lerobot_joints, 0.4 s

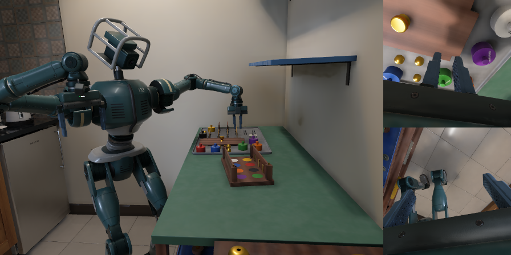R joints 114 63 -86 114 -68 108 -125, 372 -273 270, 0 0 -100, 0 -100 0, 110. L joints 70 122 -83 100 107 -75 -64, 208 608 101, 13 -11 -99, 66 76 0, 21. Torso joints 315. Base. Camera 1240 -488 443, -78 58 -22, 60 80 -5
{"right_j1.pos": 114.3, "right_j2.pos": 62.5, "right_j3.pos": -86.1, "right_j4.pos": 114.1, "right_j5.pos": -68.5, "right_j6.pos": 108.2, "right_j7.pos": -124.5, "right_grip.pos": 100, "left_j1.pos": 70.5, "left_j2.pos": 121.6, "left_j3.pos": -82.6, "left_j4.pos": 100.3, "left_j5.pos": 107.1, "left_j6.pos": -74.5, "left_j7.pos": -64.4, "left_grip.pos": 19, "t1.pos": 314.7, "forward.pos": 0.0, "left.pos": 0.0, "turn_left.pos": 0.0}

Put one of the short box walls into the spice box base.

{"right_j1.pos": 114.4, "right_j2.pos": 62.5, "right_j3.pos": -86.1, "right_j4.pos": 114.1, "right_j5.pos": -68.5, "right_j6.pos": 108.2, "right_j7.pos": -124.5, "right_grip.pos": 100, "left_j1.pos": 72.5, "left_j2.pos": 128.4, "left_j3.pos": -88.3, "left_j4.pos": 90.3, "left_j5.pos": 106.4, "left_j6.pos": -77.0, "left_j7.pos": -82.7, "left_grip.pos": 19, "t1.pos": 314.7, "forward.pos": -0.2, "left.pos": -0.1, "turn_left.pos": 0.0}
